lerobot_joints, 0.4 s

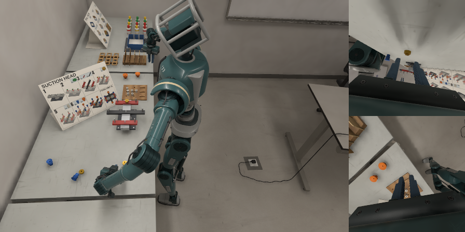R joints 84 94 -90 123 -93 84 -53, 321 -410 1044, 1 1 -100, -99 13 -1, 14. L joints 78 90 -129 86 -24 66 -137, 251 411 909, 0 -81 -59, 100 0 1, 35. Torso joints 504. Base. Camera -84 974 1970, 9 -69 -72, -97 -21 7
{"right_j1.pos": 84.2, "right_j2.pos": 93.9, "right_j3.pos": -89.9, "right_j4.pos": 122.9, "right_j5.pos": -92.6, "right_j6.pos": 84.4, "right_j7.pos": -53.2, "right_grip.pos": 13, "left_j1.pos": 77.8, "left_j2.pos": 90.0, "left_j3.pos": -128.8, "left_j4.pos": 86.3, "left_j5.pos": -23.9, "left_j6.pos": 65.7, "left_j7.pos": -136.8, "left_grip.pos": 32, "t1.pos": 504.0, "forward.pos": 0.0, "left.pos": 0.0, "turn_left.pos": 0.0}

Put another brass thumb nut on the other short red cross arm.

{"right_j1.pos": 84.2, "right_j2.pos": 93.8, "right_j3.pos": -89.9, "right_j4.pos": 122.9, "right_j5.pos": -92.6, "right_j6.pos": 84.4, "right_j7.pos": -53.2, "right_grip.pos": 13, "left_j1.pos": 74.2, "left_j2.pos": 85.9, "left_j3.pos": -130.0, "left_j4.pos": 89.6, "left_j5.pos": -20.2, "left_j6.pos": 58.0, "left_j7.pos": -139.0, "left_grip.pos": 32, "t1.pos": 504.0, "forward.pos": 0.0, "left.pos": 0.1, "turn_left.pos": 0.0}
